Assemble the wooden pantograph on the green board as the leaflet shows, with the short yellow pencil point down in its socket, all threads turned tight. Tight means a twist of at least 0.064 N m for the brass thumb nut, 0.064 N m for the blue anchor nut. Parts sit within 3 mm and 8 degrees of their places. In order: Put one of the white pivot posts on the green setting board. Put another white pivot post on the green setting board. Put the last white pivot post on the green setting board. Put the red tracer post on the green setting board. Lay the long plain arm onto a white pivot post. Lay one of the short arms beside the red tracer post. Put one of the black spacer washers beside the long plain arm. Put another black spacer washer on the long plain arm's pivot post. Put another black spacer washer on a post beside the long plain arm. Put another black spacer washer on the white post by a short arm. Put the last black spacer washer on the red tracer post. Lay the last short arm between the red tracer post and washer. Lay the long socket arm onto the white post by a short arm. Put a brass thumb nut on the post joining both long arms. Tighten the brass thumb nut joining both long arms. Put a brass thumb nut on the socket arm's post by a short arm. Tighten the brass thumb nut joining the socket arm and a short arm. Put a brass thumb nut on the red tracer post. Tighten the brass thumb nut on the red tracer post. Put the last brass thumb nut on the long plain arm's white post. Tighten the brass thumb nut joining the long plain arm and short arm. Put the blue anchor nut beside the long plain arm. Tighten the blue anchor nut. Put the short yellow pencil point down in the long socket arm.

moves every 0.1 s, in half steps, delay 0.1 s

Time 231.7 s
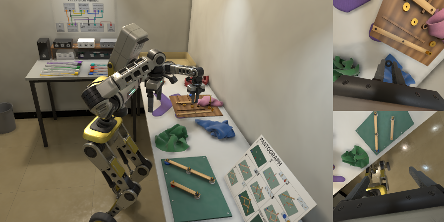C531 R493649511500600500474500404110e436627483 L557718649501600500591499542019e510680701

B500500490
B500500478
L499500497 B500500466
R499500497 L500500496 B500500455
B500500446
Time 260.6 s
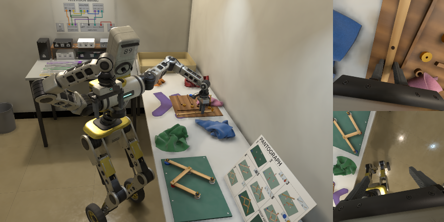C531 R447649492500600500432500427110e383627493 L574750671500600500475500597019e512668696

hold
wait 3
L500476500
L500450500
L500422500
L499404497
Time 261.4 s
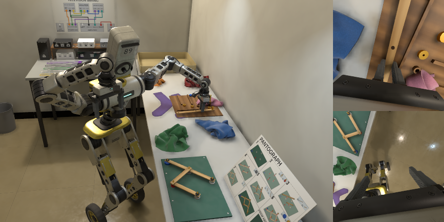C531 R447649492500600500432500427110e383627493 L574743671500600500475500597019e509667697

L495398485e487498506
L491406469500506500500e495500502
L483430444499530502500e508502497
L476456424499556502500e521506491
L471480408500566500500
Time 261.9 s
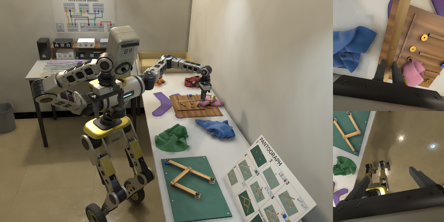C531 R446649492500600500432500427110e383627493 L572721664501600500484500599019e508666698

L470494401500564500500
L468500398499562502500
L469500402499560502500
L474500423499548502500
L482500446500532500500
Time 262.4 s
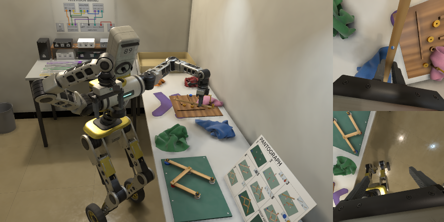C531 R447649492500600500432500427110e383627493 L565718639500600500541500591019e517668693

L492500471498516499500
hold
hold
hold
hold
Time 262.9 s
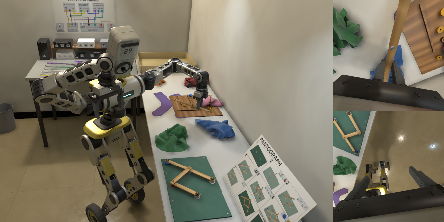C531 R447649492500600500432500427110e383627493 L562718631500600499555500584019e521669691

B500500495
B500500485
B500500473
R498500499 L501500498502502501500 B500500463
B500500453
B500500444
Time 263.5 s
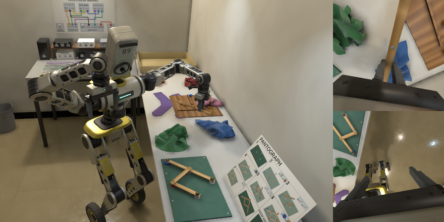C531 R439649491500600500427500432110e375627497 L564718622500600500561500580019e528669684

B500500436
R498500499 L499500497 B500500430
B500500425
B500500422
B500500420
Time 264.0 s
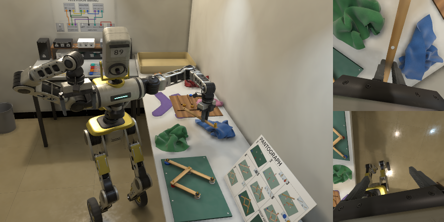C531 R413649492500600500413500451110e352627513 L566718589500600500578500562019e546670658

B500500420
B500500421
B500500424
B500500428
B500500434
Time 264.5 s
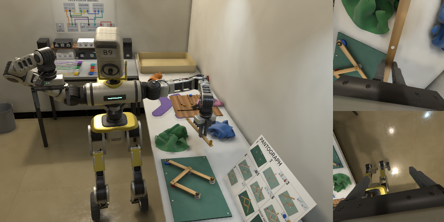C531 R380649503500600500402500481110e328627545 L557718546500600500594500534019e560670615

B500500441
B500500450
L502500501 B500500459
R502500501 B500500470
L501500503 B500500481
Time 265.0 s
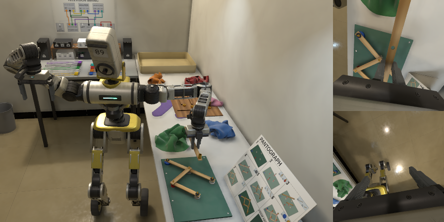C531 R363649515500600500400500500110e321627564 L545718523500600500599500516019e561670592

R503500499 B500500492
L501500503
hold
hold
hold
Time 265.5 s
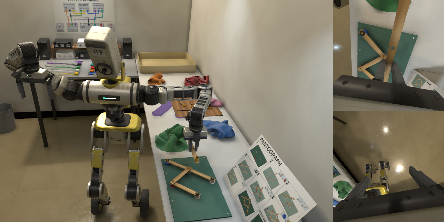C531 R362649516500600500400500502110e321627565 L543718521500600500599500514019e560669591

L499500480500508500500
L498500456500518500500
L495500429500530500500
L493500412500538500500
L493500401500540500500
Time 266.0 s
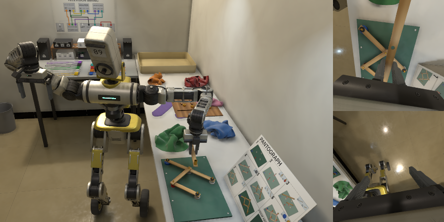C531 R362649516500600500400500503110e321627565 L542718510500600500600500497019e561673577

L494500399498540499500
L493500401498542499500
L493500401498542499500
L493498401498542499500
L493502401498542499500e455498412
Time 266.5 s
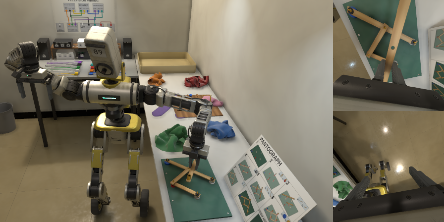C531 R362649516500600500400500502110e321627565 L541718487499600501593501464019e555677556

L495518408498540499500e452496419
L497536418496536499500e453506433
L499564448498524499500
L500582477
L502572494
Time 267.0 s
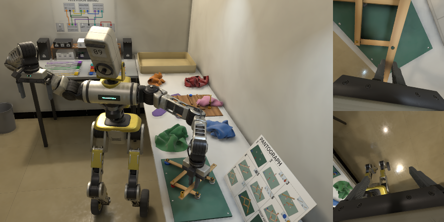C531 R362649516500600500400500503110e321627565 L539726465499600501576501435019e544679536

L503548499
L502524501
hold
hold
L500500500
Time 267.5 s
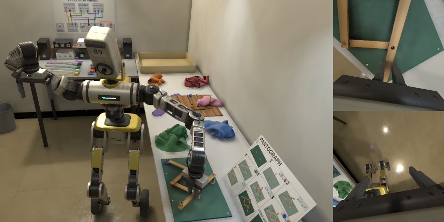C531 R362649516500600500400500503110e321627565 L540737464499600500576500435019e543684536

hold
L500504500501500498500
L500508500
L498512499
L498512499
L500512500498500499500
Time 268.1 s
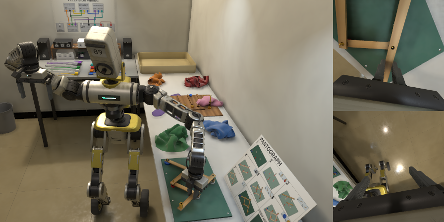C531 R362649516500600500400500503110e321627565 L540740464500600500576500435019e543684536

L500512500
L500512500
L500512500
L500512500
L500510500
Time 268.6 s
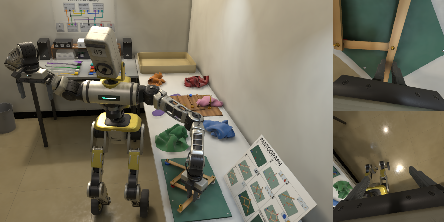C531 R362649516500600500400500503110e321627565 L540743464501600500576499435019e543685536

hold
hold
hold
L500506500513500488500
L501512503525500480511
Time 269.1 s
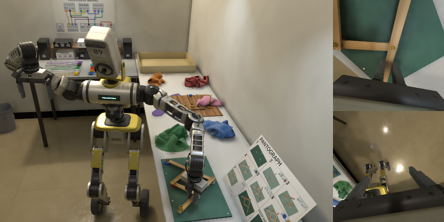C531 R362649516500600500400500502110e321627565 L540744464501600501576499435019e543686536

L500508500519500484500
L502502501507500492500
hold
L500496500500500500500
L498480499
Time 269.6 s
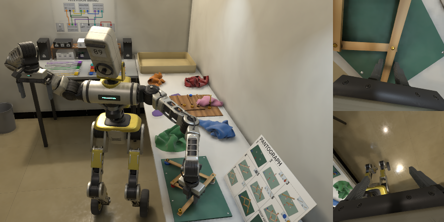C531 R362649516500600500400500502110e321627565 L540745464511599512576499435030e536686530

L500458500
L500432500
L499414502500498500503
L499410513500496500500
L500418528500488500500
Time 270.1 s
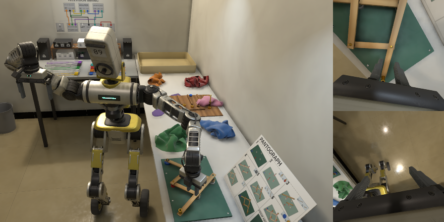C531 R362649516500600500400500503110e321627565 L540729465511599512576499436033e538680530

L498442544496466500500
L497468557493446502500
L499488570493436502500
L497498580493432502500
L496502584493430502500
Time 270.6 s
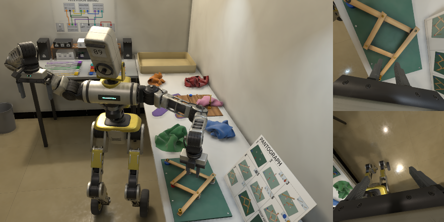C531 R362649516500600500400500503110e321627565 L539718481505599509597497477033e550677546

L496502582493432502500
L496502582493432502500
L496502582493432502500
L497502580493432502500
L497500576493436502500
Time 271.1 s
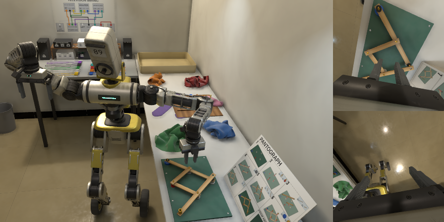C531 R362649516500600500400500503110e321627565 L538718501501600504594497533033e558676564

L498500561493450502500
L499502542496466500500
L499502519499482502500
hold
L500500500
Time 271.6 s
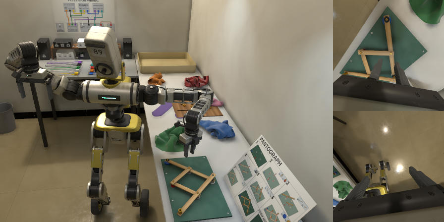C531 R362649516500600500400500503110e321627565 L537718513500600500578500563033e561672581

hold
hold
B500500505
B500500512
B500500522
L502500501 B500500531
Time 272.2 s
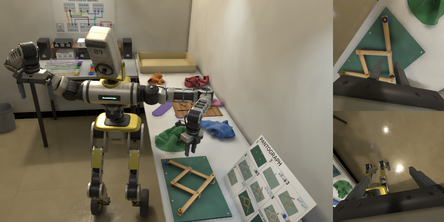C531 R365649514500600500400500499110e322627562 L540718516500600500576500565033e561672585

R503500499 B500500539
B500500546
B500500554
L501500503 B500500561
B500500567
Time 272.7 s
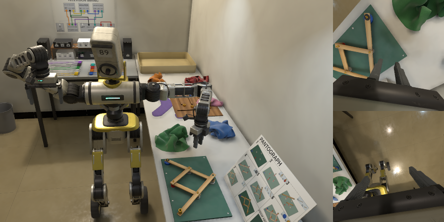C531 R379649504500600500401500483110e328627547 L552718535500600500565500576033e562672603

B500500572
B500500576
B500500579
B500500581
B500500583
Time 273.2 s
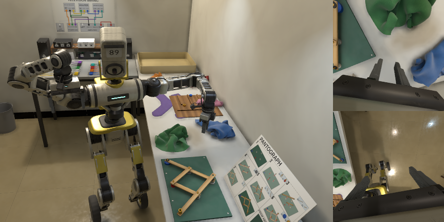C531 R410649493500600500411500454110e350627516 L565718575500600500538500592033e553671645

B500500584
B500500583
B500500581
R500500500 B500500578
B500500574
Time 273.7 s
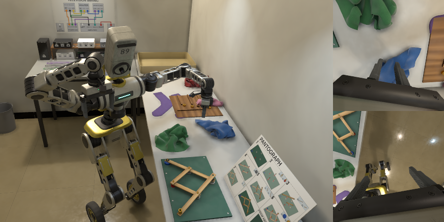C531 R442649491500600500429500430110e378627495 L566718616500600500509500600033e533671680

B500500570
B500500565
B500500559
B500500551
B500500544
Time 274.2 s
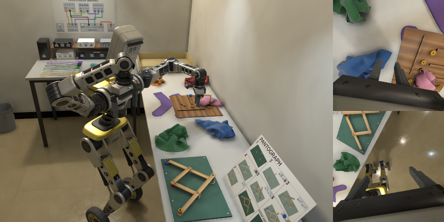C531 R467649497500600500447500415110e403627486 L558718647500600499486500599033e511671701

L501500498 B500500536
B500500527
R498500499 L501500498 B500500518
B500500510
L501500498
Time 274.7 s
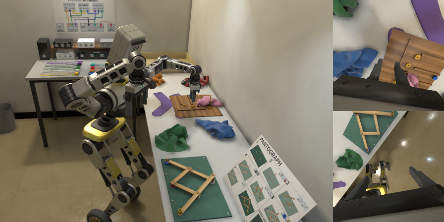C531 R475649500500600500455500411110e413627484 L553718658500600500477500597033e502672707

hold
hold
hold
L502500511500484500500
L505500526500468500500
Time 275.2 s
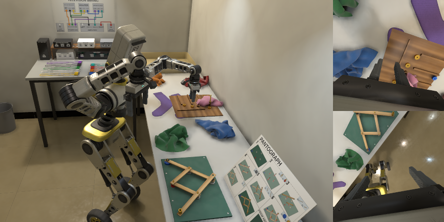C531 R475649500500600500455500411110e413627484 L553718658500600500476500597033e502672708

L506500539500450500500
L509500549500438500500
L510500553500430500500
L512500554500428500500
L512500554502430501500
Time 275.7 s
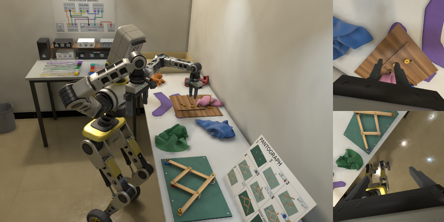C531 R475649500500600500455500411110e414627484 L555718670500600499430500571033e496670710

L510500553502430501500
L509502550500430500500
L509508549500430500500
L509520544502436501500
L507534537502446501500e492502503
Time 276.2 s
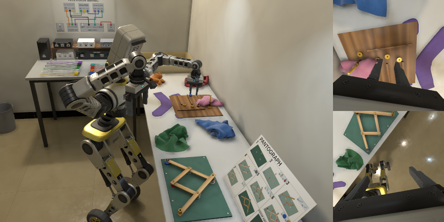C531 R475649500500600500455500411110e414627484 L558721684499600500400500509033e492667712

L505562526501468498500e495504502
L502582516
L500576506
L500554500
L500528500
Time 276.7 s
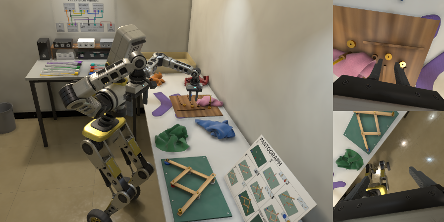C531 R475649501500600500455500411110e414627484 L559737688500600500400500495033e491668712

L500508500500500500500
L500500500
hold
L500502500
L500518500
L500536500
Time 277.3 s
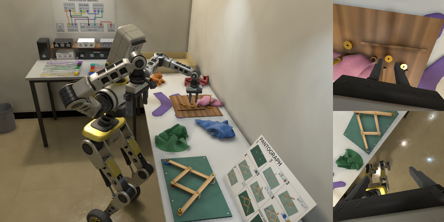C531 R475649500500600500455500411110e414627484 L559739688500600500400500495033e492668712

L501542498
L501538498
L500524500
L499510502
L500502500
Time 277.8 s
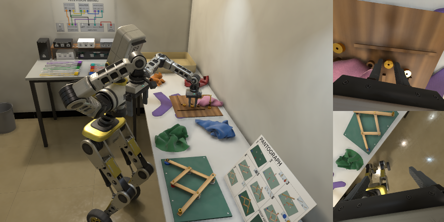C531 R475649500500600500455500411110e414627484 L559748688500600500400500495033e495669711

hold
L500500500500500500467
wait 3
L500500500
hold
hold
L500478500
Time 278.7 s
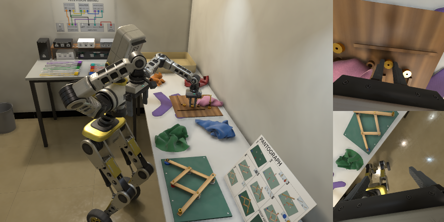C531 R475649500500600500455500411110e414627484 L559748688500600500400500495024e495669711

L500450500
L500422500
L499406497
L497400486
L494404470500498500500e502510501
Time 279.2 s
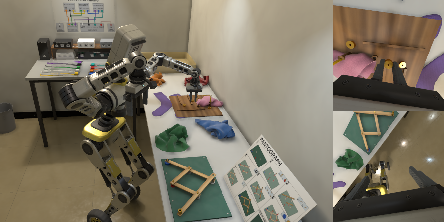C531 R475649500500600500455500411110e414627484 L559733688500600500400500495024e491667712

L488428442501488503500e515512495
L483454416499478502500e527510491
L478480402499474502500
L480494402500476500500
L483502423500480500500
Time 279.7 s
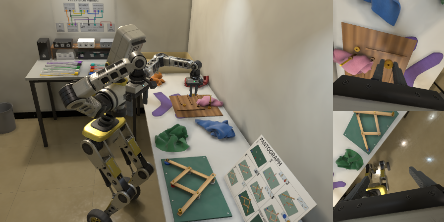C531 R475649500500600500455500411110e413627484 L555716668500600500402500479024e497670710

L488500446500486500500
L494500472
hold
hold
hold
